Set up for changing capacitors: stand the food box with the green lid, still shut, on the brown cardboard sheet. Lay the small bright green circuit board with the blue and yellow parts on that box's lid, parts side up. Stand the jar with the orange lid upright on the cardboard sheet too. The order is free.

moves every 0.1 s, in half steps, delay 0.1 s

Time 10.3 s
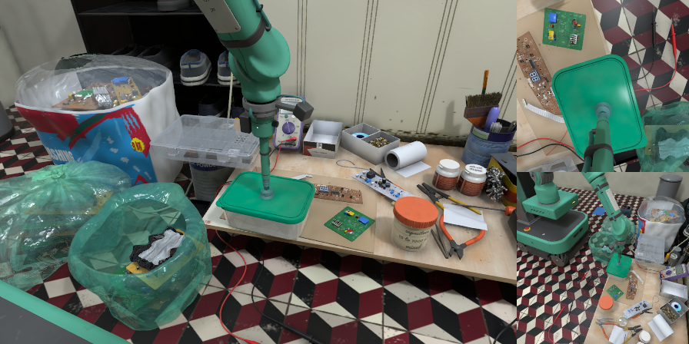C533 R503617395501600503453503412040e463469341

R504466496
R528456495500502500500
R554458491500504500500
R580470488500508500500
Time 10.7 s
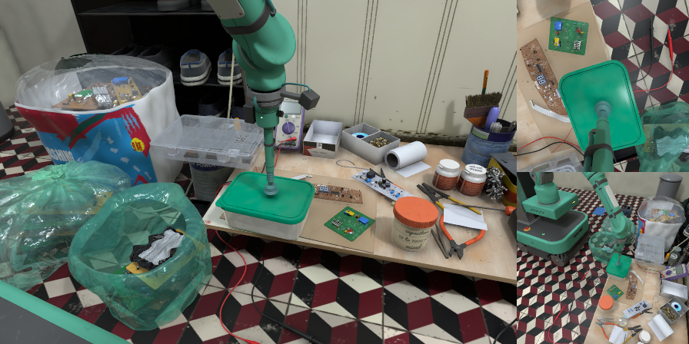C533 R506611395501600502453503412040e464466339

R596484484498512500500
R606494482498514502500
R606498484498516500500
R598506484498516500500
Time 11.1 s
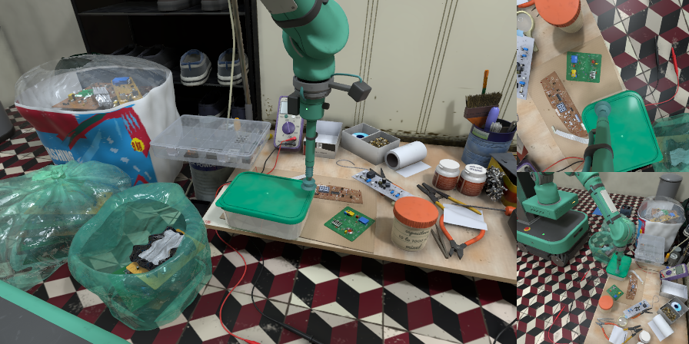C533 R529607391500600501445501417040e473472335

R590514486498514500500
R570536489500512498500
R548558493500510498500
R528562495500506498500
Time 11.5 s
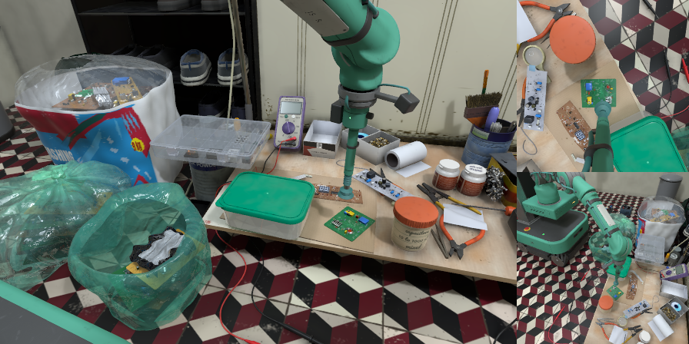C533 R545612389499600500437500422040e482489333

R512554498
R504532502
hold
R502498502
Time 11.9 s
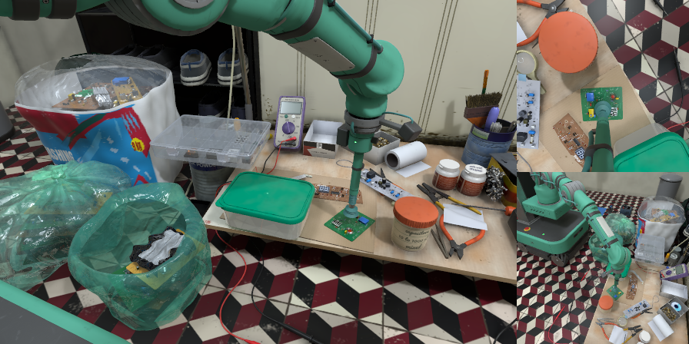C533 R548624388500600500435500424040e484503332

hold
hold
R500508500
R500520500
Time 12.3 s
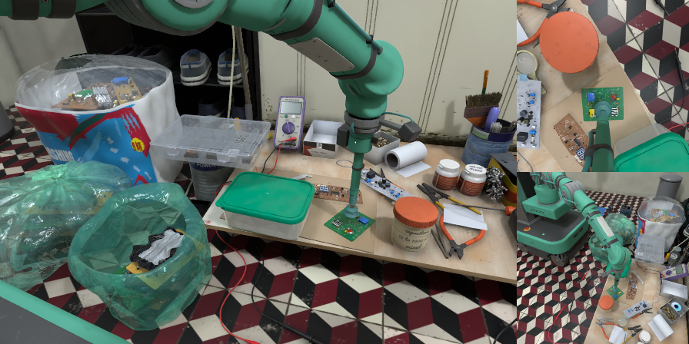C533 R549624388500600500435500424040e484503332

R498528500
R500528502500500500460
R500526502
R500520500
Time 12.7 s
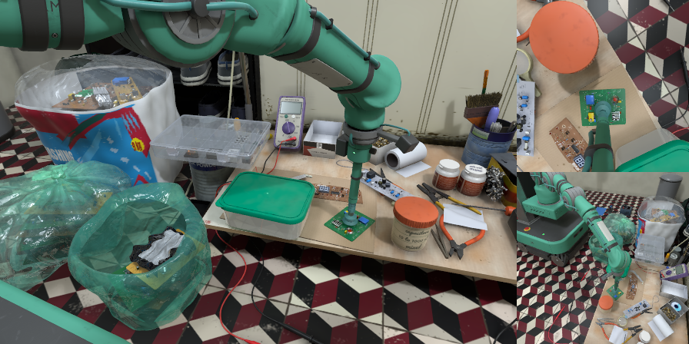C533 R548630388499600500435499424040e483510332

R500508500
hold
hold
hold
